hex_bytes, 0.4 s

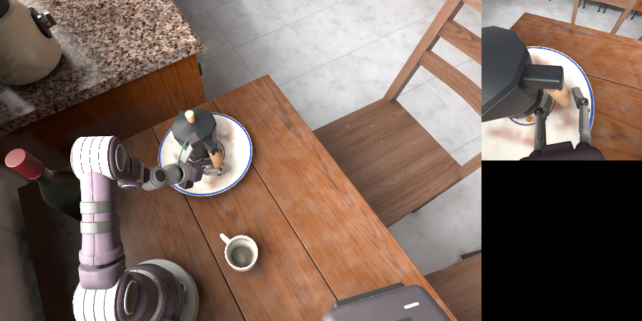R -93 673 328, 54 69 47, 80 -25 -55, 38. Camera 713, -5 89 45, 100 5 0

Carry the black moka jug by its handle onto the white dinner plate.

8017FF4D3800800800958
